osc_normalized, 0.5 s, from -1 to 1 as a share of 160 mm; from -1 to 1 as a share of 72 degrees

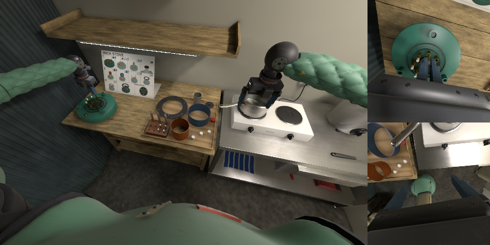R 586 -258 1125, 0 0 -100, 0 -100 0, 110. L 804 680 932, 0 0 -100, -14 -99 0, 7. Base. Camera 137 9 1555, 60 5 -80, 9 -100 0

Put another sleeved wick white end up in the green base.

[0.000, 0.000, 0.000, 0.000, 0.000, 0.000, -1.00, -0.006, -0.002, -0.127, 0.000, 0.000, 0.000, 1.00, 0.000, 0.000, 0.000]
